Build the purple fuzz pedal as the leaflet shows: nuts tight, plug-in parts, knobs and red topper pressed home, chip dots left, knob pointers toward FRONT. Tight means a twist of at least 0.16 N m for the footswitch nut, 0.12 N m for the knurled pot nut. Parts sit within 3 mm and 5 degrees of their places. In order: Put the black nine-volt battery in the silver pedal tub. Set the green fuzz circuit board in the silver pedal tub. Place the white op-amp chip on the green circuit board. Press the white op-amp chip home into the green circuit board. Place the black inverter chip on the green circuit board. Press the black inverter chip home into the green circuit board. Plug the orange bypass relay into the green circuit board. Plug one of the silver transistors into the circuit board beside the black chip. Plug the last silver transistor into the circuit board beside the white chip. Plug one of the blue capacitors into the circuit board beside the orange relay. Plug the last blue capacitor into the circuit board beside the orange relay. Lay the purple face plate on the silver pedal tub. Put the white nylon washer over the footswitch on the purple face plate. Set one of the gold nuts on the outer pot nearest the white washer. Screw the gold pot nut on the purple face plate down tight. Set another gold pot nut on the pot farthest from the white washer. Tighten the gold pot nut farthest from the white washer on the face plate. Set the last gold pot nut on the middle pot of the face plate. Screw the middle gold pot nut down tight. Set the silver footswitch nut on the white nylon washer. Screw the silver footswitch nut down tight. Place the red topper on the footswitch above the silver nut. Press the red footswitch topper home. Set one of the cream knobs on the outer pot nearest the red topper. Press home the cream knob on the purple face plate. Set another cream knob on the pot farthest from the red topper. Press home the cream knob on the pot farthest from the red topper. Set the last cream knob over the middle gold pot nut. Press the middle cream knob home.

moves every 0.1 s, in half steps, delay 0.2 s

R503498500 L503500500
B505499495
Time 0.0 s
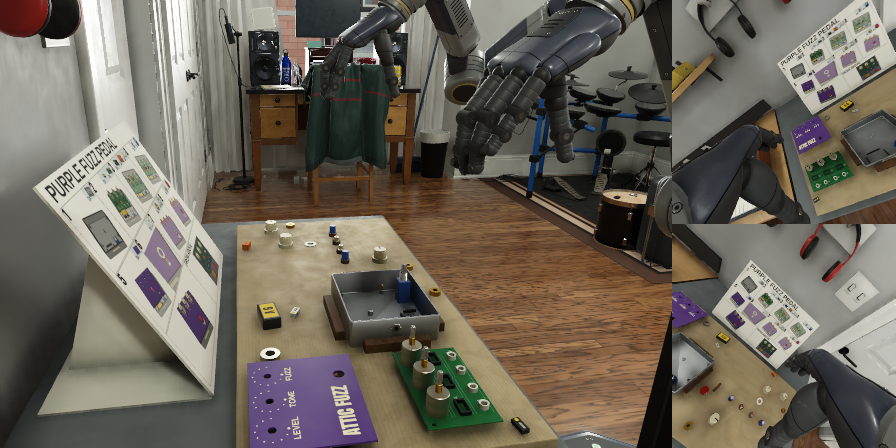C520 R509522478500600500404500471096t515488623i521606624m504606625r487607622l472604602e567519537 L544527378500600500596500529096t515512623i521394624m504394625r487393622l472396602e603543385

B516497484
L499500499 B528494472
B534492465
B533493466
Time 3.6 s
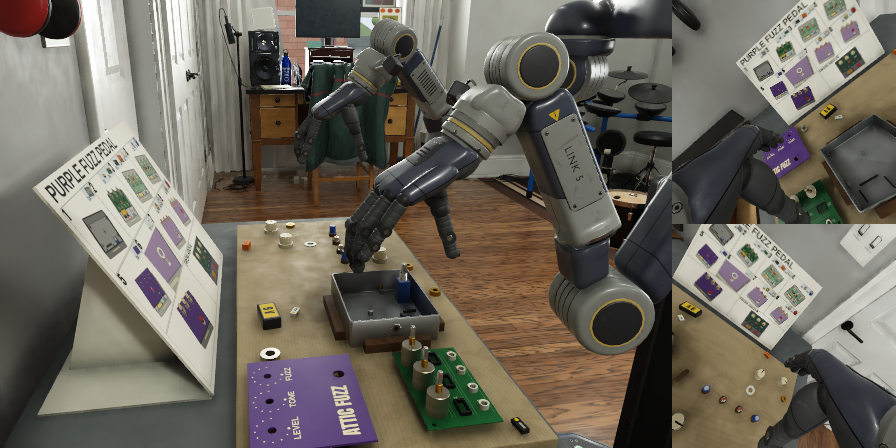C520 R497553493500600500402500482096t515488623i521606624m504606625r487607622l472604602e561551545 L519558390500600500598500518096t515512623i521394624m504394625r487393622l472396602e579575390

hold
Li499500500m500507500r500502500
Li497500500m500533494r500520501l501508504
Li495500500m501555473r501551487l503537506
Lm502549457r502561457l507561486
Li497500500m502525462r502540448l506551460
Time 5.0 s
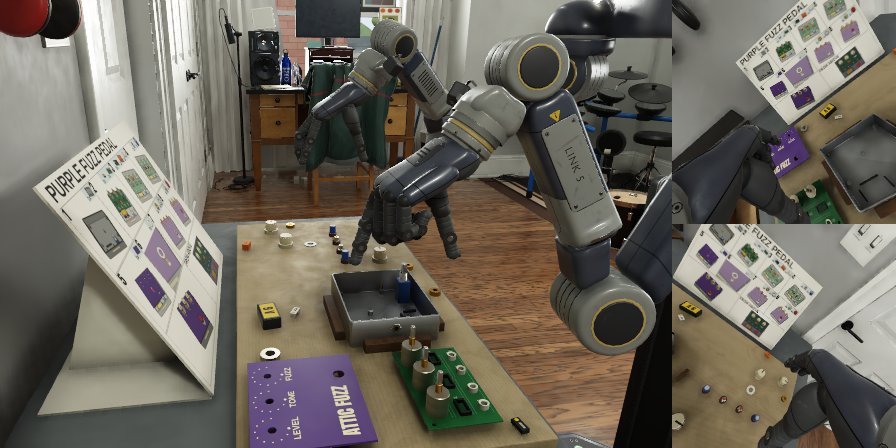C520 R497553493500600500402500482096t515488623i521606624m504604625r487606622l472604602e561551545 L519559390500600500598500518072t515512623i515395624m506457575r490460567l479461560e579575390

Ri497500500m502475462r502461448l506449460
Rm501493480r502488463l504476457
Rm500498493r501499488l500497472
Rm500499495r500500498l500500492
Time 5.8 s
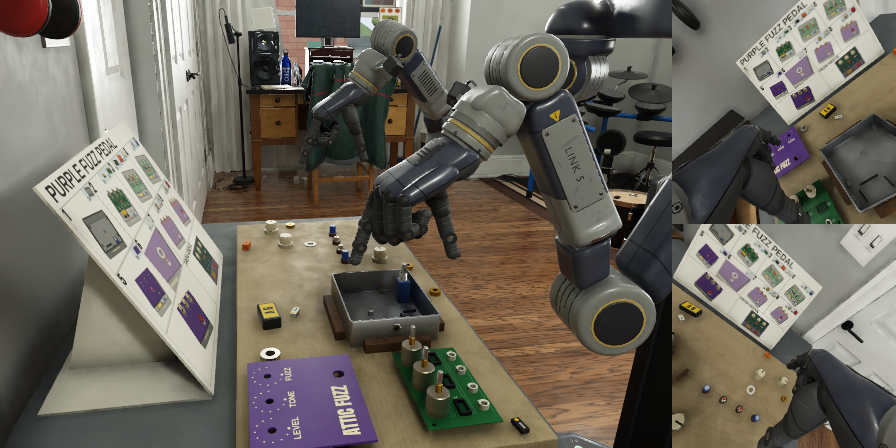C520 R497554493500600500402500482072t515488623i515605624m506543575r490540569l479538562e561551545 L519559390500600500598500518072t515512623i515395624m506457575r490460566l478461560e579575390

Rl500500499 L494476489500504511500e495494472
L492470486498506513500e493492465
L489464483498508516500e493490459
L490462481497508517500e495488452
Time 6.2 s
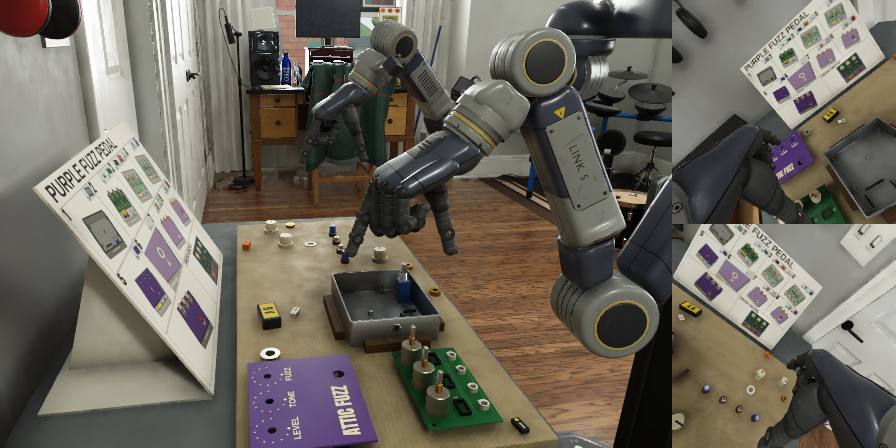C520 R497554493500600500402500482072t515488623i515605624m506543575r490540566l479539560e561551545 L518556388495600499599505516072t515512623i515395624m506457575r490460566l478461560e579574387

L495460480496510518500e498486443
L497458480493512518500e502484436
L502460479491514517500e508480431
L507466479491516514500e516480425
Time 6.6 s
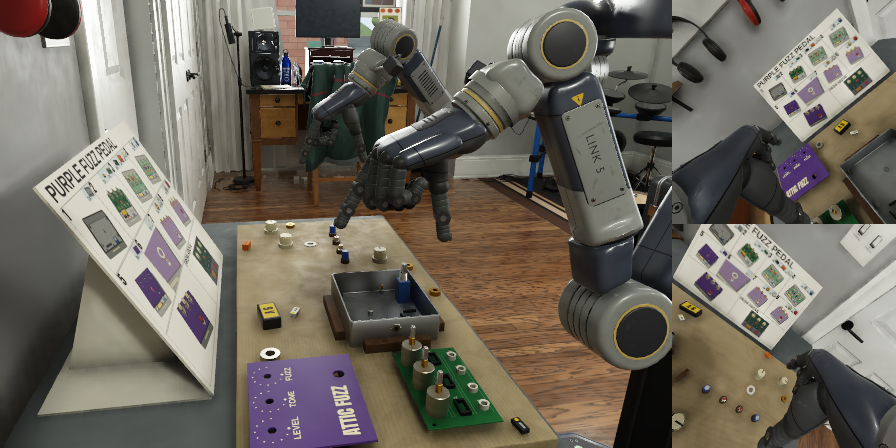C520 R497554493500600500402500482072t515488623i515605624m506543575r490540566l478539560e561551545 L515547384483598497598517509072t515512623i515395624m506457575r490460566l478461560e578572376

L513474482491516511500e524478421
L517484483491516508500e533478420
L524492485493516504500e542476420
L531502483493516499500e549474424
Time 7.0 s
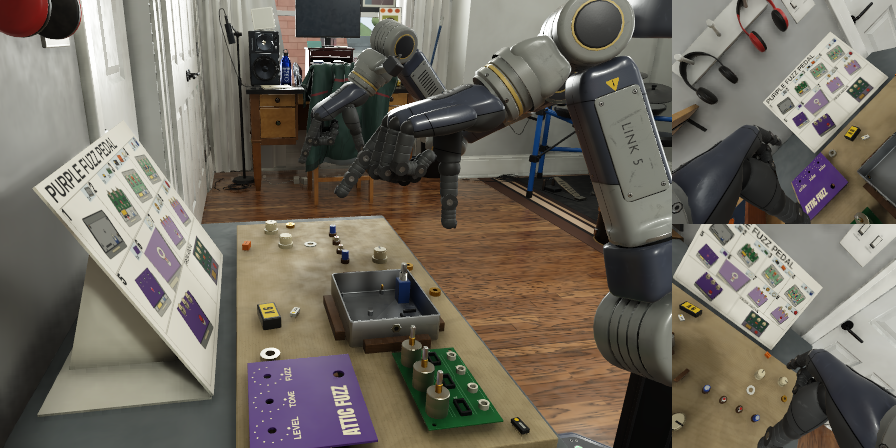C520 R497554493500600500402500482072t515488623i515605624m506543575r490540566l478539560e561551545 L515540380472596493596528496072t515512623i515395624m506457575r490460566l478461560e581567360

L536514485494514494500e556474429
L540524486497512491500e564474434
L545530486499512487500e569474441
L548534486500510486500e568474450
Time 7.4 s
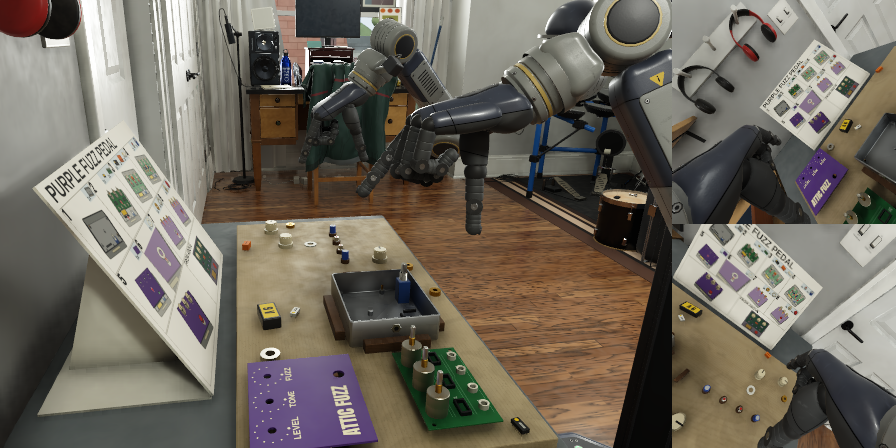C520 R497553493500600500402500482072t515488623i515605624m506543575r490540566l478539560e561551545 L521541377471595490595527483072t515512623i515395624m506457575r490460566l478461560e592561343

L550536491503508483500e567476457
L548536492506506483500e564476465
L548534492506504483500e563478472
L545532495506502483500e554480478
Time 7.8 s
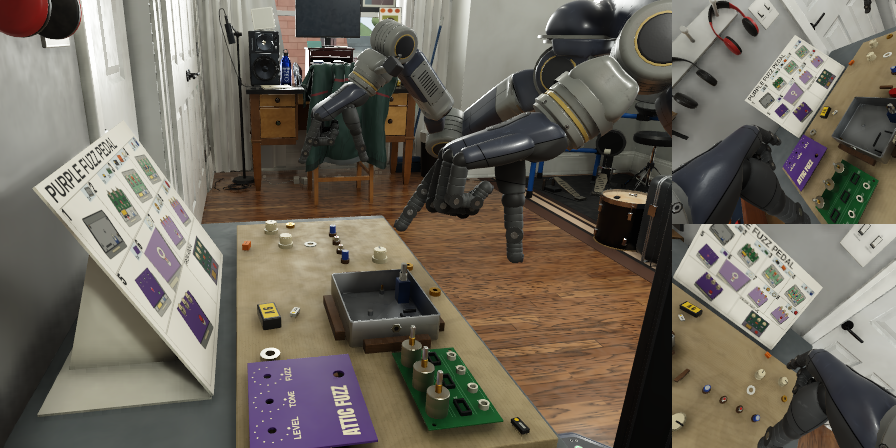C520 R497554493500600500402500482072t515488623i515605624m506543575r490540566l478539560e561551545 L532548374481598492596517476072t515512623i515395624m506457575r490460566l478461560e607556332

L540526498507500485500e545484484
L534522498507500487500e540486489
L525516497506500492500e531488492
L517510500503500494500e518494496
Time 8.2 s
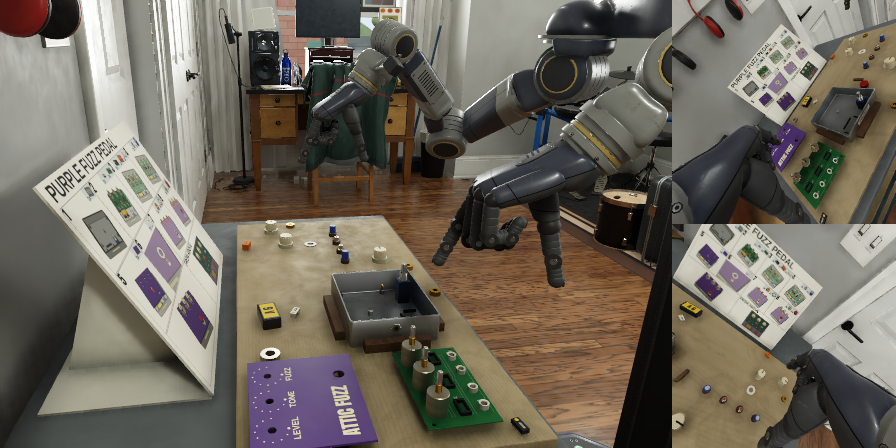C520 R497553493500600500402500482072t515488623i515605624m506543575r490540566l478539560e561551545 L542556373493600498597506475072t515512623i515395624m506457575r490460566l478461560e619551327

Le506498497
hold
hold
L503498500
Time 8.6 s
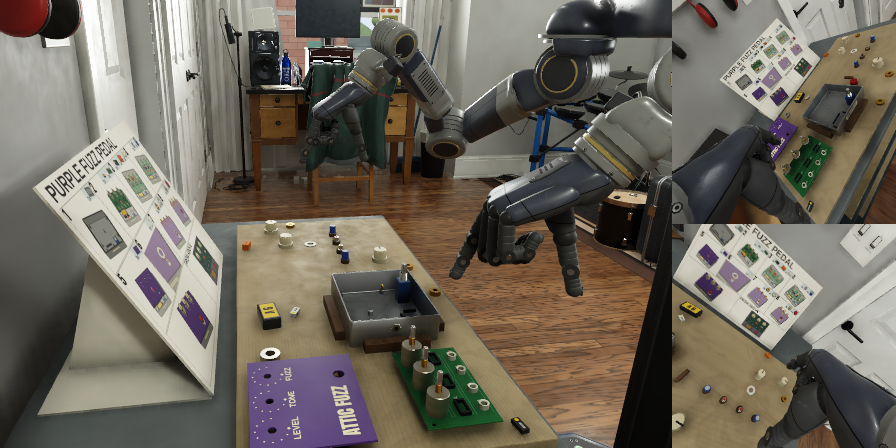C520 R497553493500600500402500482072t515488623i515605624m506543575r490540566l478539560e561551545 L546558373497600500597503475072t515512623i515395624m506457575r490460566l478461560e624550326

hold
R497498486501490501500t500508501i500487501
R492500460506474503500t500512501i500484501
R484500432510458504500t500513501i500486501
R476498404511442506500t500513500i500494500
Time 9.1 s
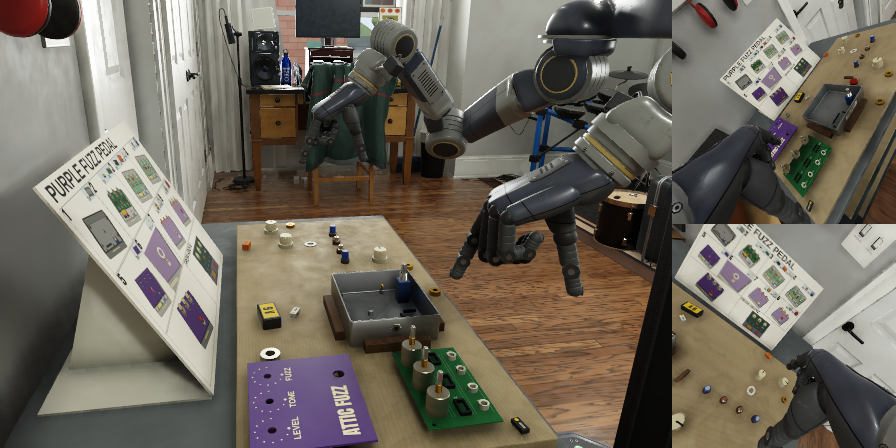C520 R497553492500600500402500479067t515490624i515601625m506543575r490540566l478539560e561551544 L546558373498600500597502475072t515512623i515395624m506457575r490460566l478461560e624550326

R473498389511430509500t500511500i500494500
R473500387511428511500t500506500e450474457
R473500389508428514500t500504500i500496500e452474451
R473500389505428514500t501514499i501486499m500500497r500501498l501501498e454476444
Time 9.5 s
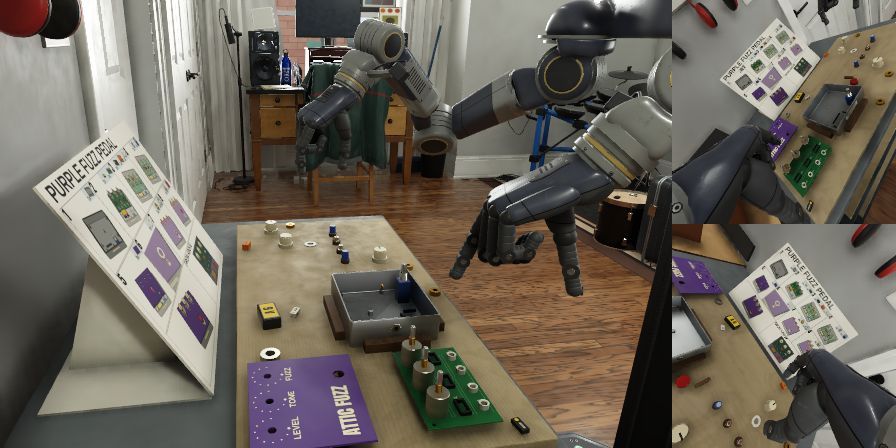C520 R491553472494600507419499441043t515507624i515586625m506543575r490540566l478539560e551547537 L546558373498600500597502475072t515512623i515395624m506457575r490460566l478461560e624549326

R473504389505428514500t500504500i500495500m500500499r500501500l501500500
R473508392504430516500t500497500i500504500r500500501l500500501
R473516395500430517500m500500501
R473530398498430516500
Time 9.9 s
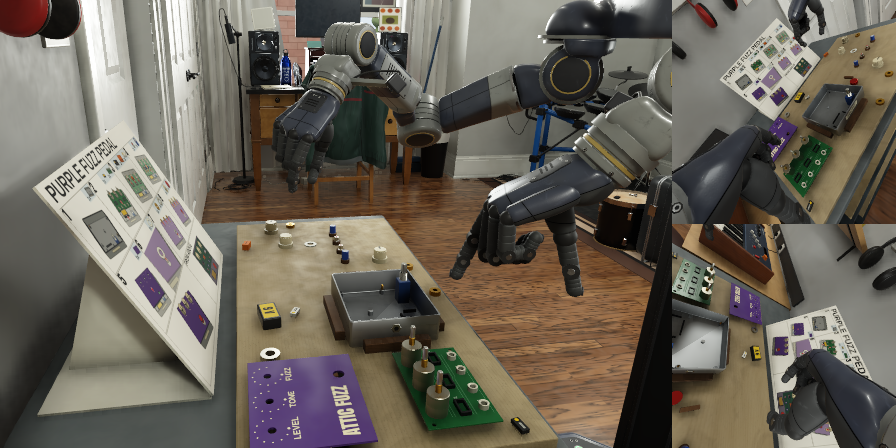C520 R485554448480598507462499408027t516517624i516575625m506543573r490540565l479539558e541541525 L546558373498600500597502475072t515512623i515395624m506457575r490460566l478461560e624550326

R476548406497436514500
R478568418496446513500
R485580442496460510500
R492580469497476506500
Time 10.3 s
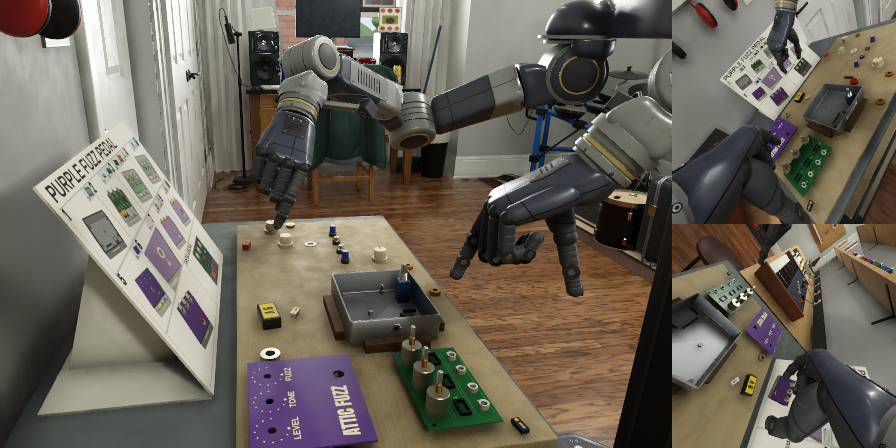C520 R478561424470595493513497401038t515511624i515583625m506543574r490540566l478539560e535539507 L546558373498600500597502475072t515512623i515395624m506457575r490460566l478461560e624549326

R497568489497490503500e507520485
R501550499
R501528504
R503510503
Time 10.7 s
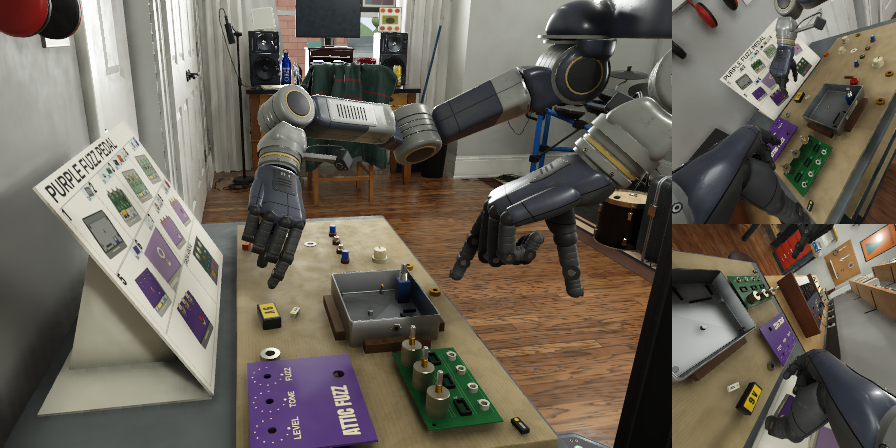C520 R476578415468593485533496406038t515510624i515583625m506543574r490540566l478539560e535544498 L546558373498600500597502475072t515512623i515395624m506457575r490460566l478461560e624550326

R501500501
R501498501
hold
hold
hold
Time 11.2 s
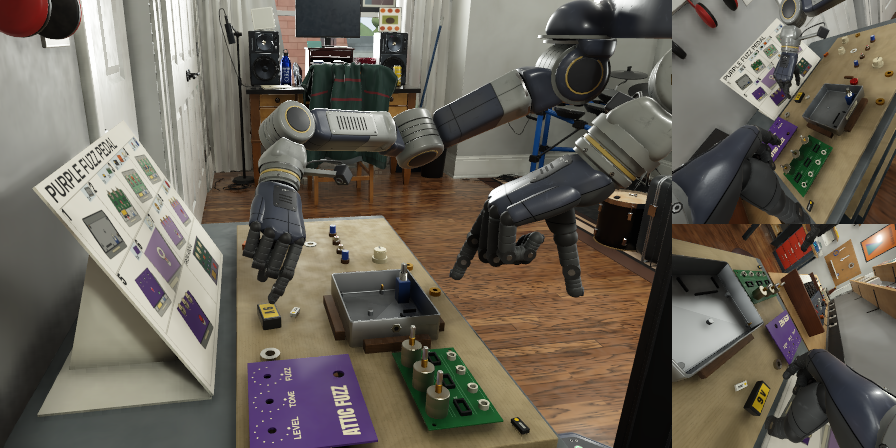C520 R476581415467593485533496406038t515510624i515583625m506543574r490540566l478539560e536545498 L546558373498600500597502475072t515512623i515395624m506457575r490460566l478461560e624550326

R503496503
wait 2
R503498503
hold
R503500503500498500500
R503504503
R503510503500496500500
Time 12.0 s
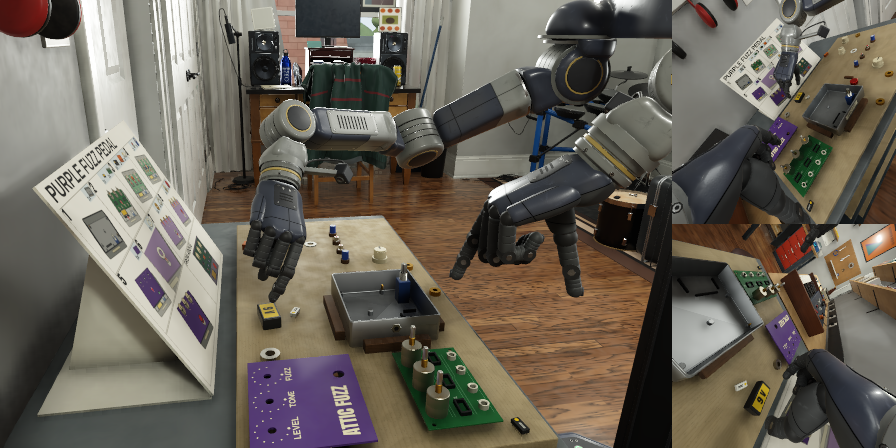C520 R476581415467593485533496406038t515510624i515583625m506543574r490540566l478539560e536545498 L546558373498600500597502475072t515512623i515395624m506457575r490460566l478461560e624550326

R503520503
R501524501
R501526501
R503526503
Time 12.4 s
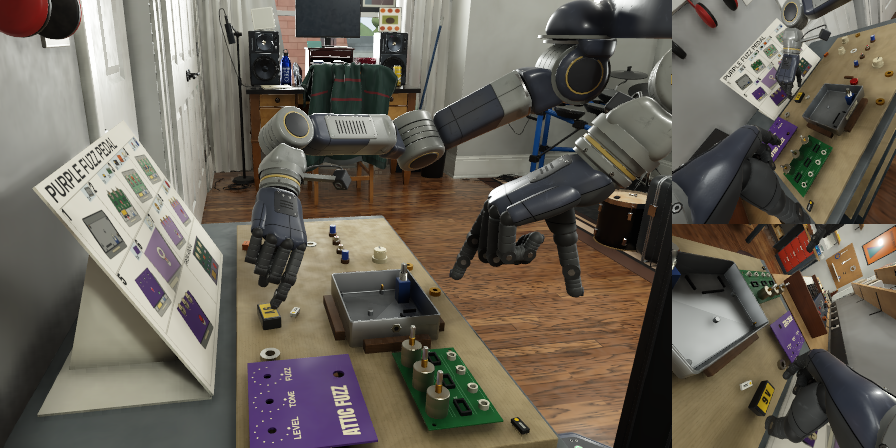C520 R476585415468593484535496406038t515510624i515583625m506543574r490540566l478539560e537546498 L546558373498600500597502475072t515512623i515395624m506457575r490460566l478461560e624550326

R503522503
R501516501
R501512501
R501508501
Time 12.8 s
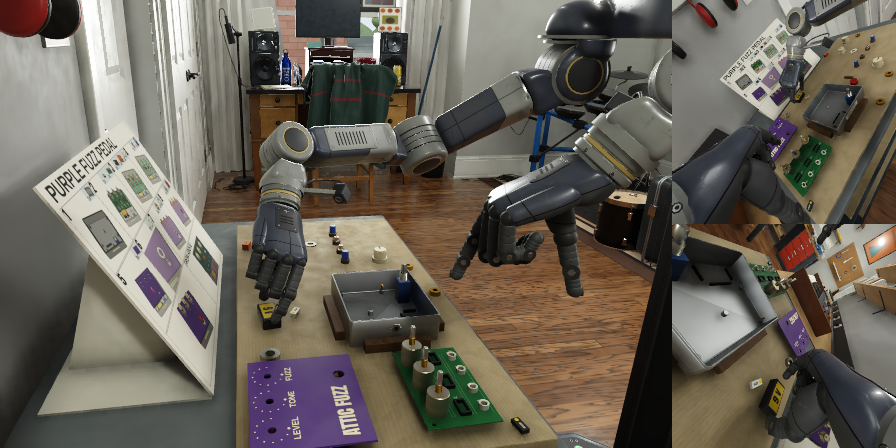C520 R476590415468593484535496406038t515510624i515583625m506543574r490540566l478539560e538549497 L546558373498600500597502475072t515512623i515395624m506457575r490460566l478461560e624550326

hold
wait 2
Rt500506500i500494500
hold
Rt500506500
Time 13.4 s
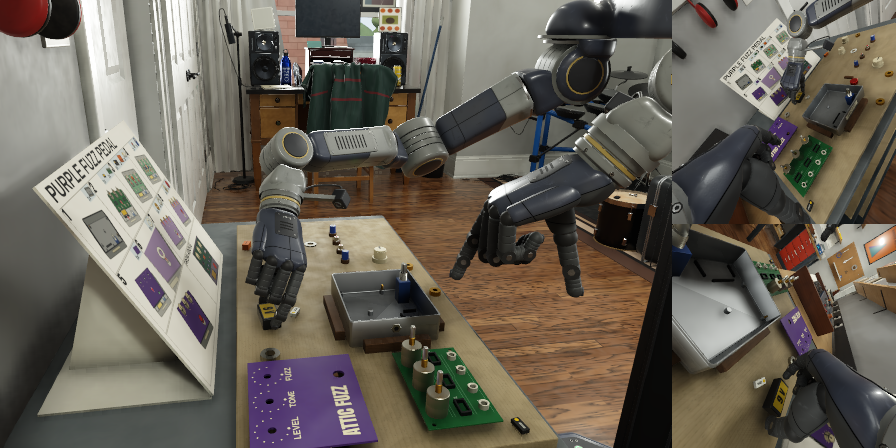C520 R476592415468593484535496406038t515510624i515583625m506543574r490540566l478539560e538549496 L546558373498600500597502475072t515512623i515395624m506457575r490460566l478461560e624550326

Rt500504500i500495500
Rt500499500
Rt500504500i500495500r500500499l500500499
Rt501512498i501490498m500500497r500500497l501500497
Rt501519497i501485497
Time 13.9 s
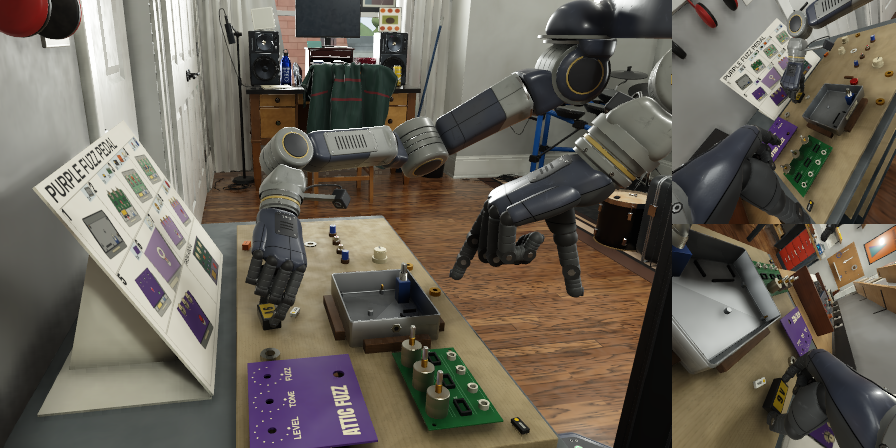C520 R476592415468593484535496406030t515515625i515577625m506543574r490540566l478539560e538549496 L546558373498600500597502475072t515512623i515395624m506457575r490460566l478461560e624550326

Rt501517497m500500497r500500497l501501497
Rt501518497i502483497m500500497r500500497l501500497
R503496503m500500497r500500497l500500498
R503492503m500500497r500500497l500500498
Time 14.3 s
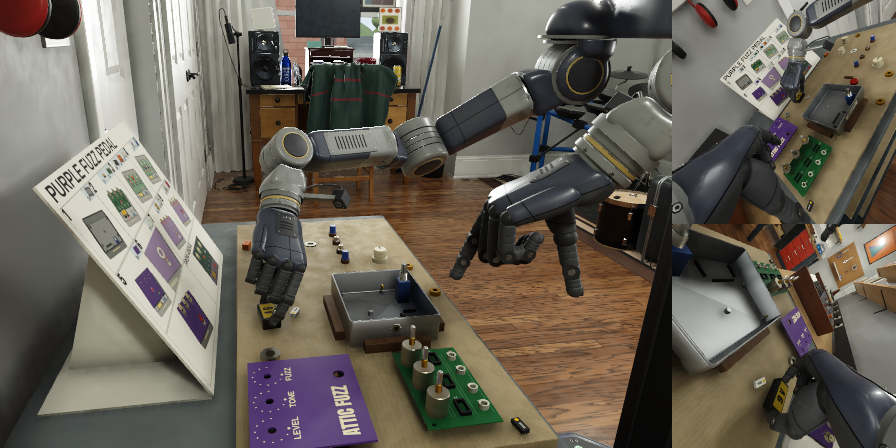C520 R476592415468593484535496406027t515517624i515575625m506543571r490540563l479539557e538549496 L546558373498600500597502475072t515512623i515395624m506457575r490460566l478461560e624550326

R501484501
R501476501m500500497r500501497l500501498
R503476500
R501476501m500500497l500501498
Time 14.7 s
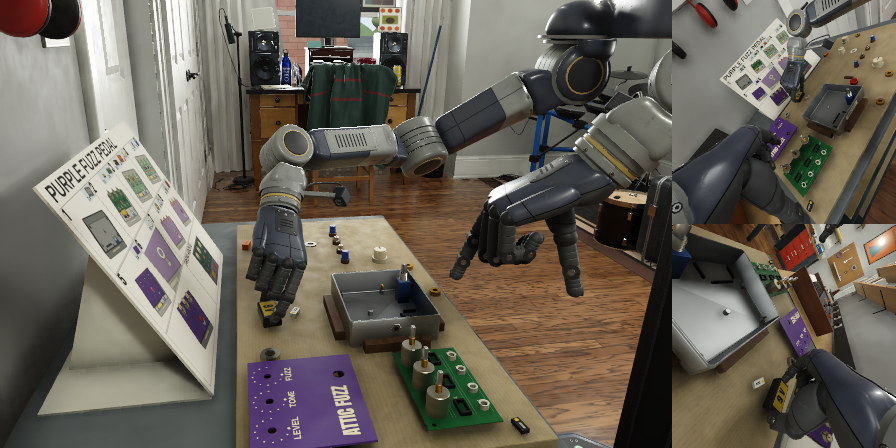C520 R476590415468593484535496406027t515517624i515575625m506543567r491540560l479540554e538549497 L546558373498600500597502475072t515512623i515395624m506457575r490460566l478461560e624550326

R501482501m500501498r499501499
R503490503
hold
Rm500501499r500501499l500501499
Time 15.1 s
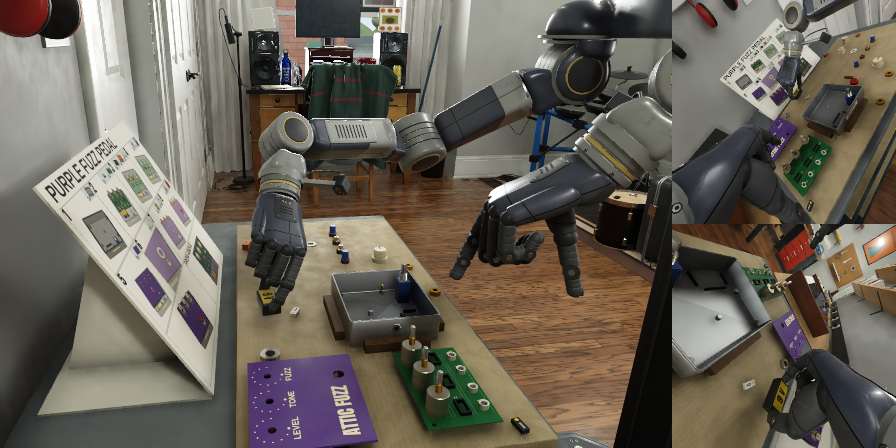C520 R476586415468593484535496406028t515517624i515575625m506544564r490541557l478541552e537547497 L546558373498600500597502475072t515512623i515395624m506457575r490460566l478461560e624550326

hold
R510488502
R521466502500502500500
R549460502500504500500e505504534
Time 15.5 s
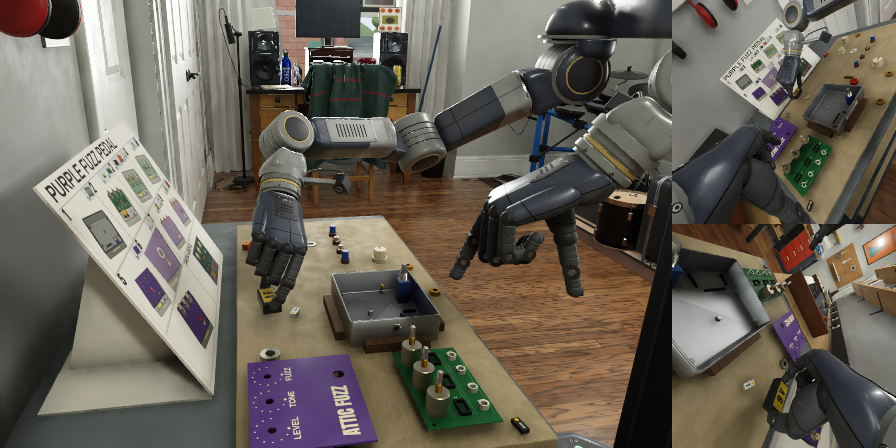C520 R476585415468593484535496406028t515517624i515575625m506545563r490542556l478542551e537547497 L546558373498600500597502475072t515512623i515395624m506457575r490460566l478461560e624550326

R586468500500506500500e516522548
R609482500500508500500e528538548
R616494499500508500500e532542541
R617498497500508500500e532538533
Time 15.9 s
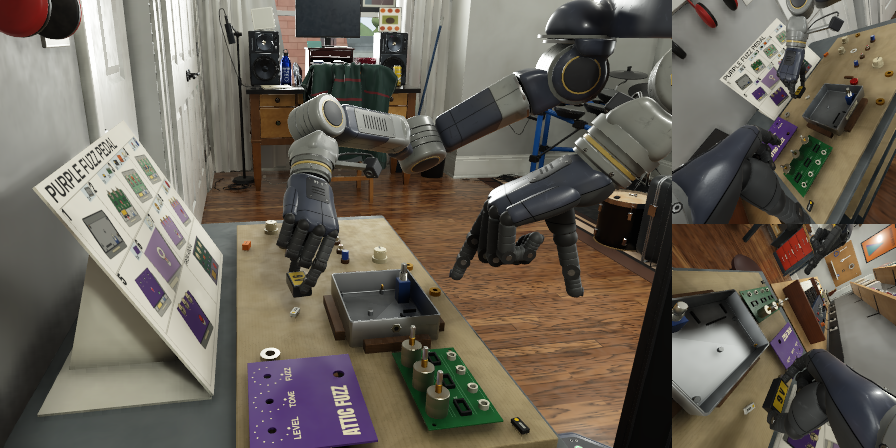C520 R490578415467593486531496405028t515517624i515575625m506545562r490542556l478542551e539550504 L546558373498600500597502475072t515512623i515395624m506457575r490460566l478461560e624550326

R617498497500508500500e532536524
R610498498499508499500e530532516
R595498500499506499500
R569504499501504499500
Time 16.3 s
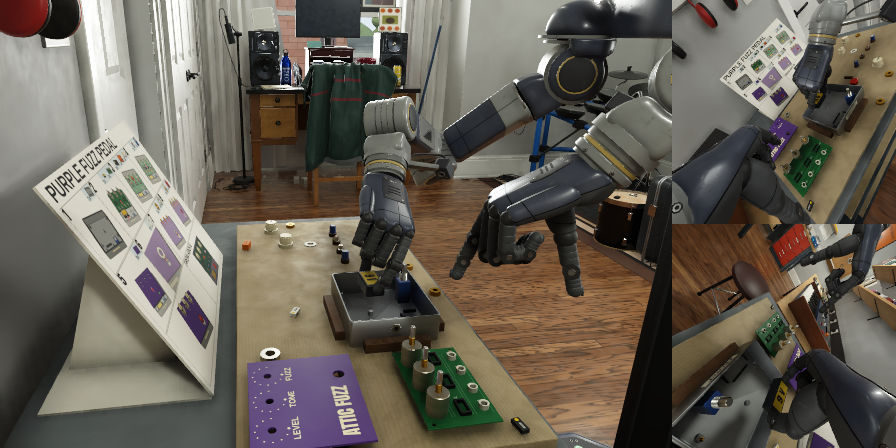C520 R515578415466593488525496403028t515517624i515575625m506545562r490542556l478542551e546559512 L546558373498600500597502475072t515512623i515395624m506457575r490460566l478461560e624549326

R544512499501502499500
R523512500
hold
R501500501
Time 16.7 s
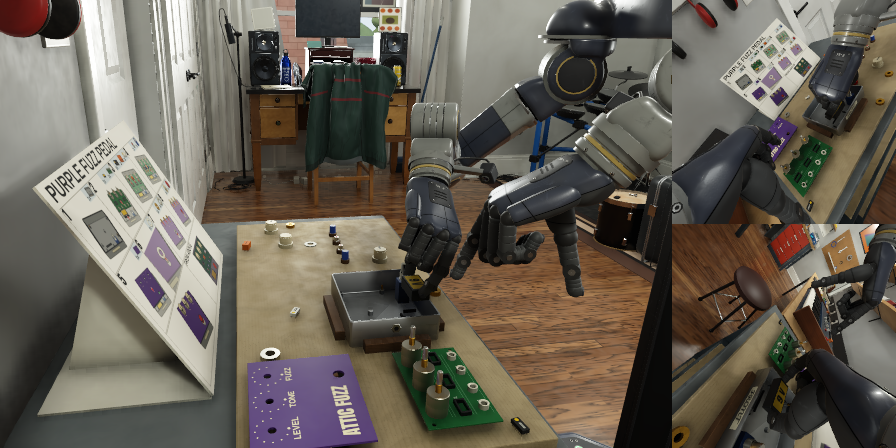C520 R528580415466593489522496403028t515517624i516575625m506545562r490542556l478542551e551564514 L546558373498600500597502475072t515512623i515395624m506457575r490460566l478461560e624550326

R501500501
hold
R501502501500502500500
R501506501500504500500
R501512501499504501500
R501518501
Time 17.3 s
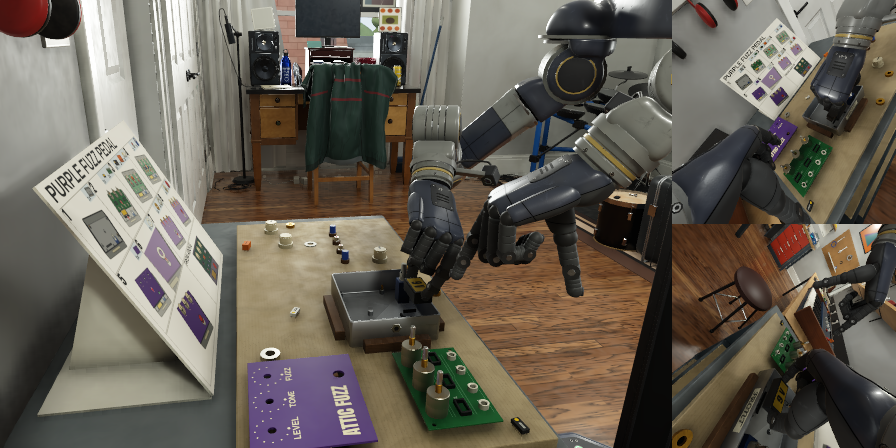C520 R529581415466593489522496402028t515517624i515575625m506545562r490542556l478542551e552565514 L546558373498600500597502475072t515512623i515395624m506457575r490460566l478461560e624550326

R501522501
R501524501
R501522501
R501520501
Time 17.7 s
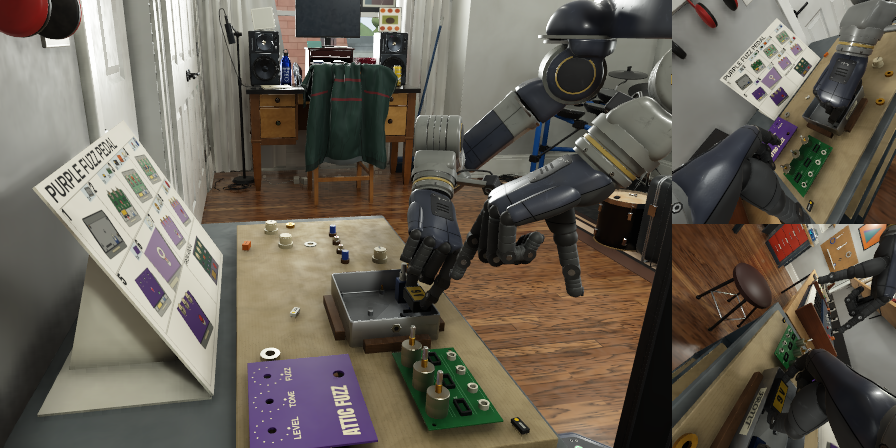C520 R529584415465593489520496402028t515517624i516575625m506545562r490542556l478542551e554567514 L546558373498600500597502475072t515512623i515395624m506457575r490460566l478461560e624550326

R501516501
R501512501
R501508501
R503506503
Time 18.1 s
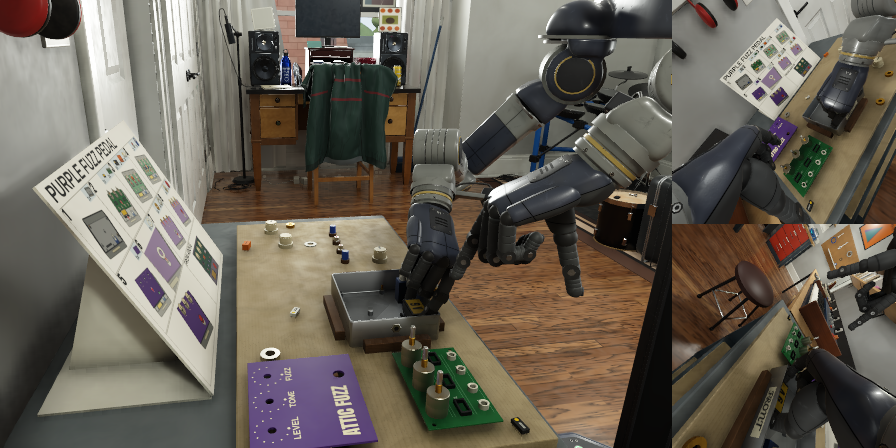C520 R529589415465593489520496402028t515517624i515575625m506545562r490542556l478542551e557569515 L546558373498600500597502475072t515512623i515395624m506457575r490460566l478461560e624550326

R503504503
hold
hold
Rt501509499i501491499
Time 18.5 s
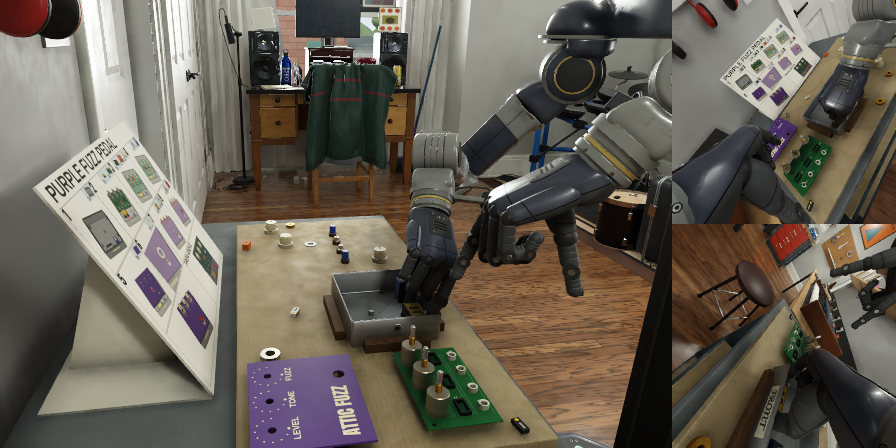C520 R529590415465593489520496402028t515517624i515575625m506545562r490542556l478542551e558570515 L546558373498600500597502475072t515512623i515395624m506457575r490460566l478461560e624550326

Rt501500500i500499500
Rt500498500i500501500
Rt500498500i500502500
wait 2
Ri500501500
Ri501502500
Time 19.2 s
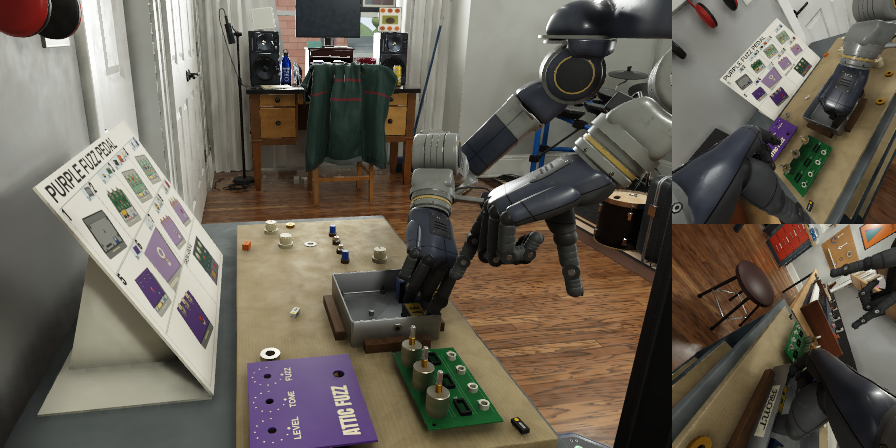C520 R529591415465593489520496402032t514515624i515577625m506545562r490542556l478542551e558570515 L546558373498600500597502475072t515512623i515395624m506457575r490460566l478461560e624550326

R503494500
R503486500t501499500
R503474500
R503460500i500502500
R501454501m500499502r500499502l500499501e472474497
R500456503i499500500m500498506r500499504l500498504
